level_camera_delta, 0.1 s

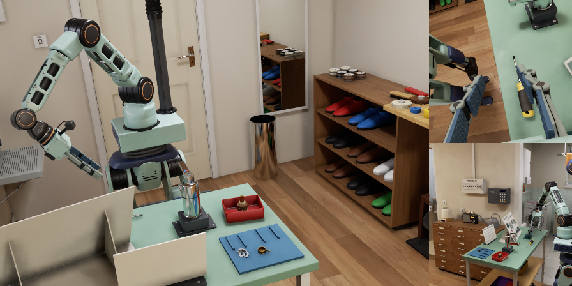R -459 645 1446, 60 77 21, 32 1 -95, 60. Base. Camera 838, -3 37 93, 100 8 0

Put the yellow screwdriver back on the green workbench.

done
